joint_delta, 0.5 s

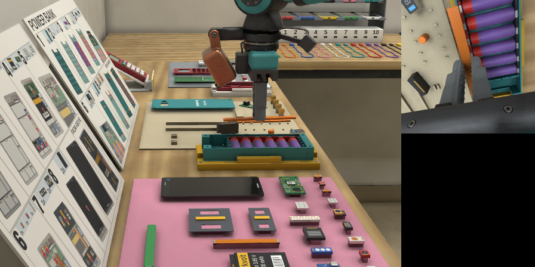R joints 21 9 95 0 76 -34, 700 -244 901, -1 0 -100, -23 97 0, 11. Camera 605 818 1208, 18 -93 -31, -98 -19 1

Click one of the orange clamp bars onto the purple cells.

R467469564508462531489
